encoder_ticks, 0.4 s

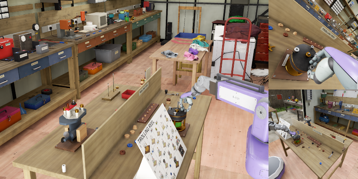R joints 48 84 49 18 -51 -33, 509 -420 142, -2 -1 -100, 93 -38 -1, 20, tips 15 30 121, 24 65 123, 7 65 122, -8 31 76, -18 31 68. Torso joints 701. Base. Camera 216 1226 907, 33 -87 -36, -93 -36 0
2592,3002,49,2258,1462,1668,20,15,30,121,24,65,123,7,65,122,-8,31,76,-18,31,68,701,0,0,2048

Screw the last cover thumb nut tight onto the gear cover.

2647,3009,115,2461,1196,1154,12,15,34,121,24,62,123,6,59,123,-8,31,77,-17,32,70,701,0,0,2048
